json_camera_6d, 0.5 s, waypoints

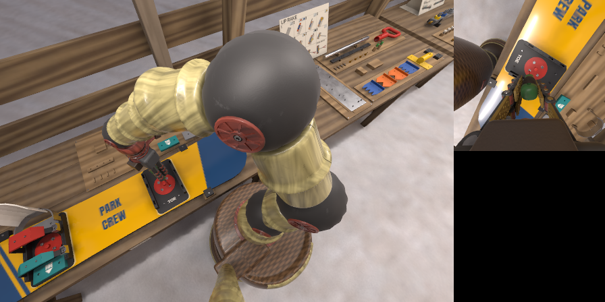R -269 84 708, 1 48 88, -90 -38 21, 30. Base. Camera 865, 0 -48 -88
{"arm": {"position": [-0.269, 0.084, 0.708], "rotation": [-0.438, 0.790, -0.429, -0.899, -0.382, 0.214], "gripper": 0.030}, "base": [0.000, 0.000, 0.000]}

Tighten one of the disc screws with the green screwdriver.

{"arm": {"position": [-0.271, 0.084, 0.711], "rotation": [-1.000, -0.030, 0.005, 0.029, -0.880, 0.474], "gripper": 0.022}, "base": [0.000, 0.000, 0.000]}
